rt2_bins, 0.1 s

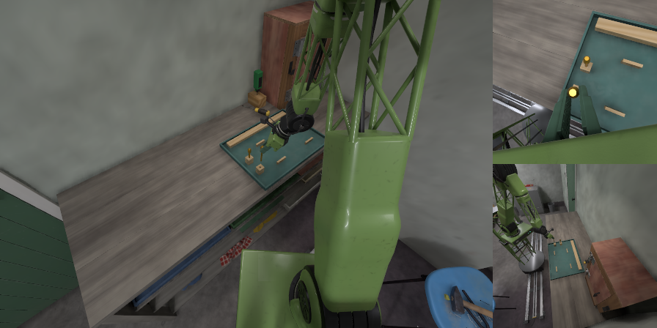R 589 167 160, 11 47 -88, 98 -22 0, 16. Base. Camera 16 200 784, 62 4 -78, 6 -100 0

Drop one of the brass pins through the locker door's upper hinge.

0 141 122 137 128 128 123 255 128 128 128
